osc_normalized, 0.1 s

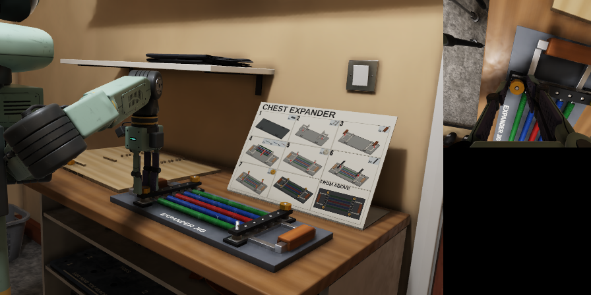R 437 -174 68, 0 0 -100, 98 22 0, 35. Base. Camera -174 -944 354, 75 64 -19, 66 -75 5

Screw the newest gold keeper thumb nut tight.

[0.000, 0.000, 0.000, 0.000, -0.003, 0.332, 0.41, 0.000, 0.000, 0.000]
